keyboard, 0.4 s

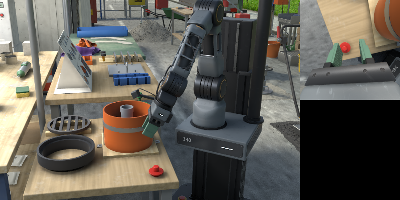R -6 511 1132, -46 89 -1, -4 -1 100, 44. Base. Camera 668, 0 33 94, 100 0 0

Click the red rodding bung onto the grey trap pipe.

> d11 f61 s33 k1 q12 j4
